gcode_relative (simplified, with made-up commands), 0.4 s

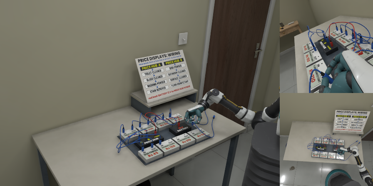R 487 -116 87, -27 77 -58, 94 34 1, 1, tips 19 35 106, 19 57 108, 7 45 62, -10 43 55, -22 42 50. Base. Camera 159 1202 899, 41 -81 -42, -89 -46 2

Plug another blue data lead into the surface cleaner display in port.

G91 G1 X-0.1 Y-0.4 Z-0.2 A0.0 B0.0 C0.0 S0.3
M100 (index) -0.5 0.1 1.0
